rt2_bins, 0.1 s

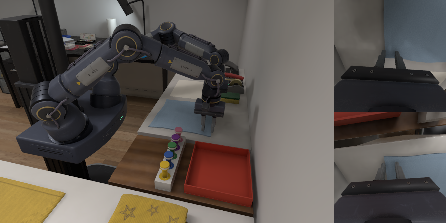R 587 7 23, 0 0 -100, -100 3 0, 26. L 593 224 24, 0 -1 -100, -100 3 0, 26. Base. Camera 623 -733 529, -23 83 -51, 97 26 -1

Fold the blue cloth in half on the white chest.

0 127 129 127 128 128 128 196 127 129 126 128 128 130 195 128 128 128
